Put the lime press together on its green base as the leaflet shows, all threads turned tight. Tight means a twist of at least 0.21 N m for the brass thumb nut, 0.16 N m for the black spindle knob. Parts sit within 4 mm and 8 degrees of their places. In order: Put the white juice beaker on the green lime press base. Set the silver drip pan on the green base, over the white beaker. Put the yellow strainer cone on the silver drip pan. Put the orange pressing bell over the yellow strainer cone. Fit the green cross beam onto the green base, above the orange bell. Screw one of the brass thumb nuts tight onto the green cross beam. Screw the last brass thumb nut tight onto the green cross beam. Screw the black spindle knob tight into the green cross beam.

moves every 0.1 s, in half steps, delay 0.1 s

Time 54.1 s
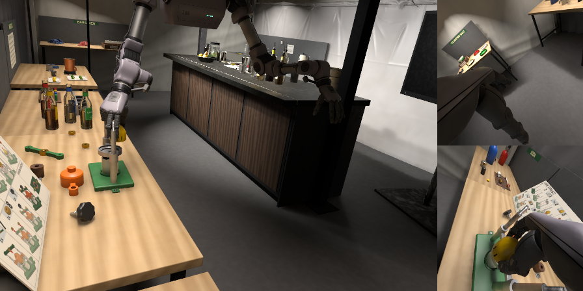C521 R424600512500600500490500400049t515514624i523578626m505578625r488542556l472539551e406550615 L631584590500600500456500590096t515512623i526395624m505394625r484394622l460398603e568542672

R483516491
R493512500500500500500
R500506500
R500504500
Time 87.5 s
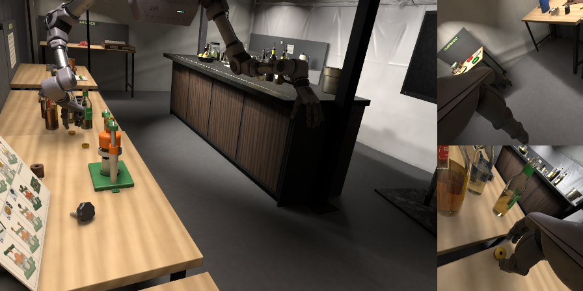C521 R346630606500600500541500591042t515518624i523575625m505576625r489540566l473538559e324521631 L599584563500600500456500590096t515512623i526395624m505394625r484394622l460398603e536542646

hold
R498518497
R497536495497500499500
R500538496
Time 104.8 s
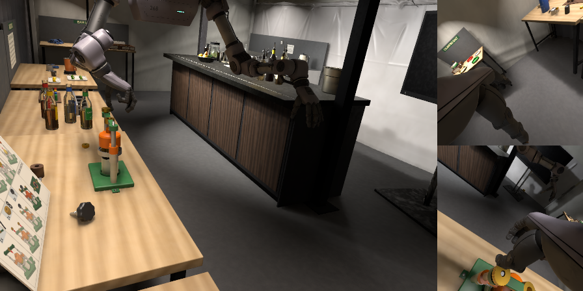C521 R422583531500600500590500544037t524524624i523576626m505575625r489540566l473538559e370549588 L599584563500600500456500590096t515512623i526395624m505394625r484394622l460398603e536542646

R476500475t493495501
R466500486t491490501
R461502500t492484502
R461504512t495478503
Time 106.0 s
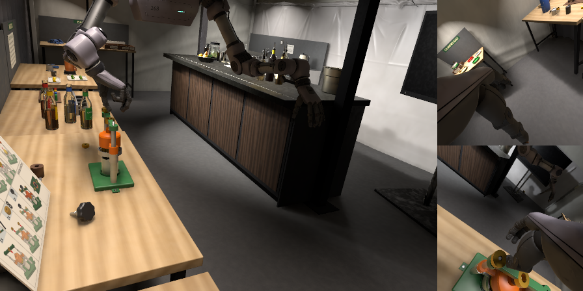C521 R419582527502600499589499545032t506529622i523576626m505575625r489540566l473538559e363546585 L600583563500600500456500590096t515512623i526395624m505394625r484394622l460398603e536542646

Rt518461500
Rt515461499
Rt515462499
Rt515464499
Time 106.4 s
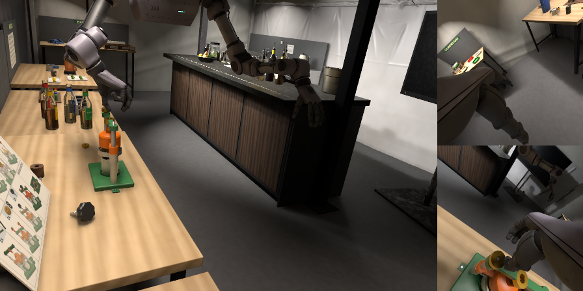C521 R419582527502600499589499546035t508525623i523576626m505575625r489540566l473538559e364546585 L600583563500600500456500590096t515512623i526395624m505394625r484394622l460398603e536542646

Rt516466499
Rt516468499
Rt516470500
Rt516472500
Rt516473500
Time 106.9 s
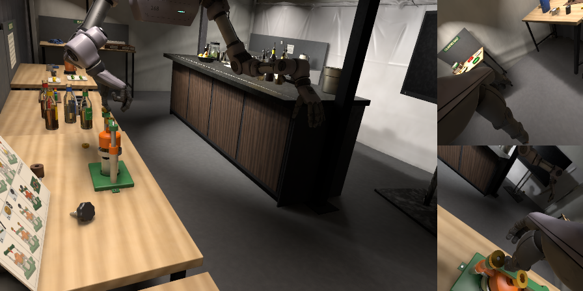C521 R419582526502600499589499546034t508526622i523576626m505575625r489540566l473538559e364546585 L600583563500600500456500590096t515512623i526395624m505394625r484394622l460398603e536542646

Rt516474500
Rt516475501
Rt516476501
Rt516477502
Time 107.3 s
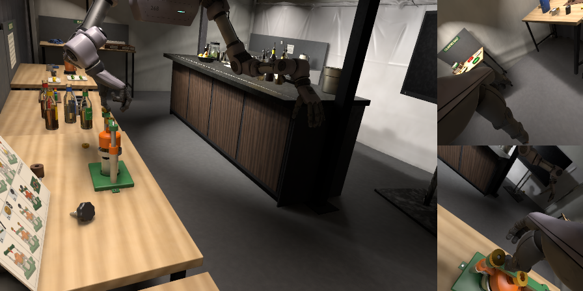C521 R418582526502600498589499546033t509528621i523576626m505575625r489540566l473538559e364546585 L600583563500600500456500590096t515512623i526395624m505394625r484394622l460398603e536542646

Rt516477502
R467516508504492502500t516480502
R457516502504478502500
R456516501503470505500
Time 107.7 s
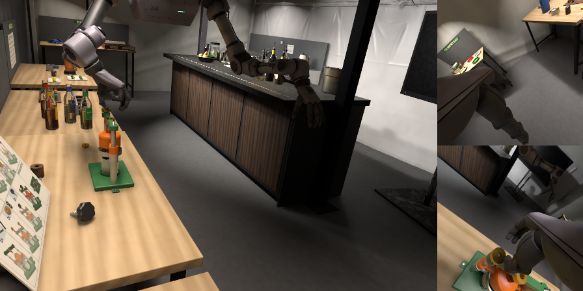C521 R418581526501600498589500546035t509526620i523576626m505576625r489540566l473538559e363545584 L600583562500600500456500590096t515512623i526395624m505394625r484394622l460398603e536542646

R484508500503470501500t503498502
R505500497502478499500t493508502
R503498498500490500500t491511502
hold
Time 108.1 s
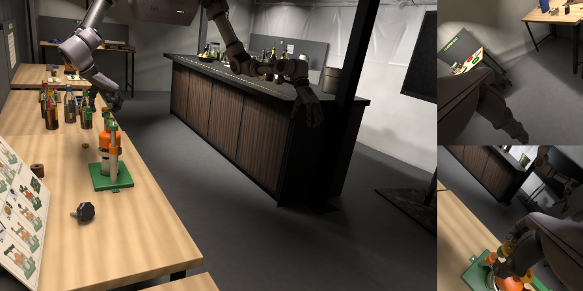C521 R412583526500600500576500565051t522509623i523576626m505576625r489540566l473538559e365545581 L599584563500600500456500590096t515512623i526395624m505394625r484394622l460398603e536542646

hold
R500500500t499502500
hold
Rt500501500i500497500m500497500
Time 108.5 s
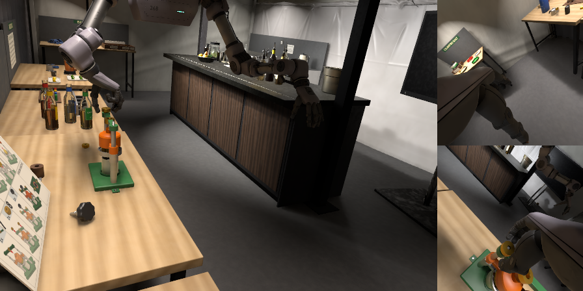C521 R412583526500600500575500566043t515517624i523576626m505576625r489540566l473538559e366545581 L599584563500600500456500590096t515512623i526395624m505394625r484394622l460398603e536542646

Rt500504500i499494500m500495500
Rt500505500m500495500
Ri499494500m500495500
Rt500504500i499494500m500495500
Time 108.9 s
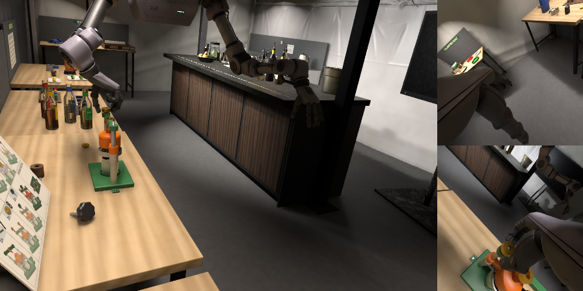C521 R412583526500600500575500566036t515520624i523571626m505571625r489540566l473538559e366545581 L599584563500600500456500590096t515512623i526395624m505394625r484394622l460398603e536542646

Rt500504500i499494500m500495500
Rt500504500i499494500m500495500
Rt500504500i500499500m500495500
Rt500505500i500500499m500495500
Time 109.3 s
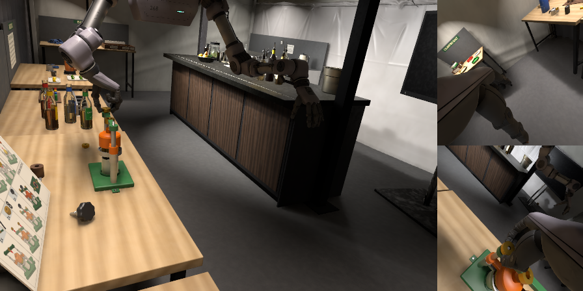C521 R412583526500600500575500566025t515525624i522566626m505564626r489540566l473538559e366545581 L599584563500600500456500590096t515512623i526395624m505394625r484394622l460398603e536542646

Rt500508498i499492498m500496498
Rt502520494i499485496m500491495r500500497l500500498
Rt502525491i499483495m500488494
Rr500500497l500500497
Rt502525491i499483494m500488495r500500497
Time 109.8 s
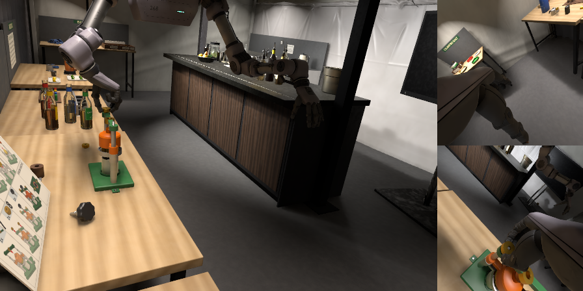C521 R412583526500600500575500566021t515528624i522565626m505563625r489540563l473538557e366545581 L599584563500600500456500590096t515512623i526395624m505394625r484394622l460398603e536542646

Ri499483495l500500498
Rr500500497l500500498
hold
R499500498500508500500r500501497l500501498
R499500498500530500500
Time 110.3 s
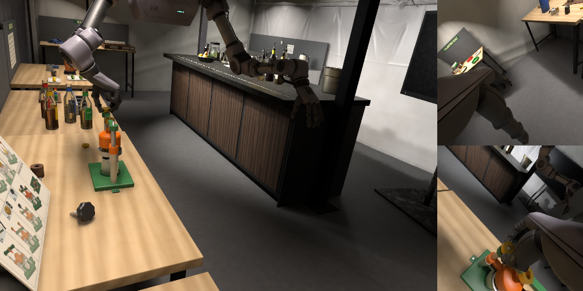C521 R412583526500600500575500566021t515528624i522564626m505563625r489540560l473538555e366545581 L599584563500600500456500590096t515512623i526395624m505394625r484394622l460398603e536542646

R499500498498552501500t504527490i498482493m500487494r500501498l500501498
R501500497498562501500t506531488i498480493m500485493r500501498l500501498
R501500497499560498500t509534486i498479492m500482492
R500500496499546498500t511535485r500501499l500501498
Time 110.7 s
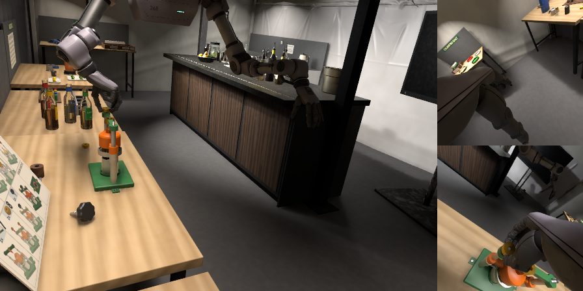C521 R412583526499600500592501539021t510528624i522563626m505563625r488541557l472539552e357543585 L599584563500600500456500590096t515512623i526395624m505394625r484394622l460398603e536542646

R498500501500532500500m500485493r500501499
R498500501500524500500t512534485
R498500501500522500500
R498500501500494500500t514534485i498478491
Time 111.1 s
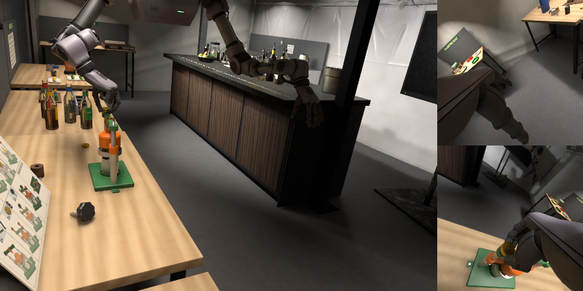C521 R412583526500600500599500514019t508529623i522564626m505561624r488543555l472540550e351542590 L599584563500600500456500590096t515512623i526395624m505394625r484394622l460398603e536542646

hold
Rt515534485
R499500503
hold
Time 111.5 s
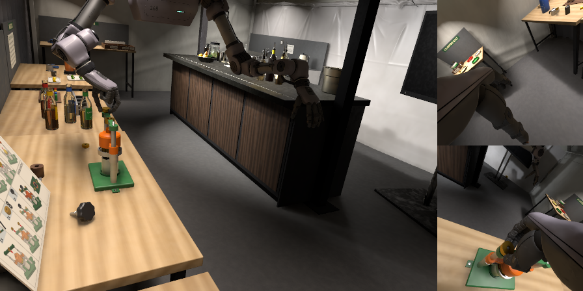C521 R412583525500600500598500517019t510528623i522564626m505561624r488543555l472540550e351542589 L599584563500600500456500590096t515512623i526395624m505394625r484394622l460398603e536542646

R499500503500508500500
R499500503500522500500t515535485
R499500503500528500500
hold
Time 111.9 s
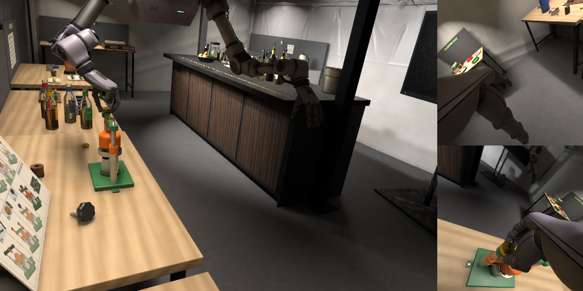C521 R412583525500600500599500514019t511528624i522564626m505560624r488543555l472540550e350541591 L599584563500600500456500590096t515512623i526395624m505394625r484394622l460398603e536542646

hold
R499500503501504502500t516536484m500487494
hold
hold
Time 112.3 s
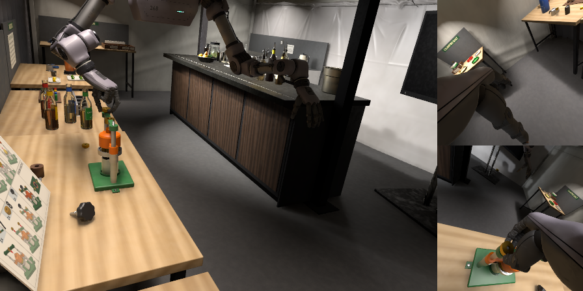C521 R412583525500600500600500504019t511528624i522564626m505560624r488543555l472540550e349541592 L599584563500600500456500590096t515512623i526395624m505394625r484394622l460398603e536542646

Rt509521494i499487496m500493497
R500498504t500502500i500499500m500499500
Rt499500500i500501500m500501500
Rt500500499
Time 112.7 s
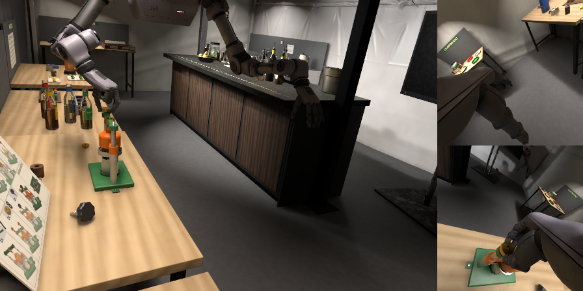C521 R412583525500600500600500504021t511527624i522565626m505561625r488543555l472540550e349541592 L599584563500600500456500590096t515512623i526395624m505394625r484394622l460398603e536542646

Rt501500499m500501499
Ri500501500
R498500501t502497500i500504500m500504500
Rt504494500i501507499m500509500r500498505l500498504
Rt505493500m500512500r500499505l500499504
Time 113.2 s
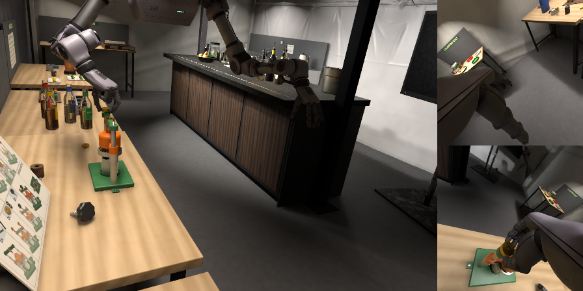C521 R412583526500600500600500503026t511524623i522567626m505564624r488543555l472540550e349541592 L599584563500600500456500590096t515512623i526395624m505394625r484394622l460398603e536542646

Rt503497501m500507501r500499505l500499504
Rt501500501r500499506l500499505
R499494503t500499500i500503500m500502500
R500482507t500499500m500501500r500499504l500499504
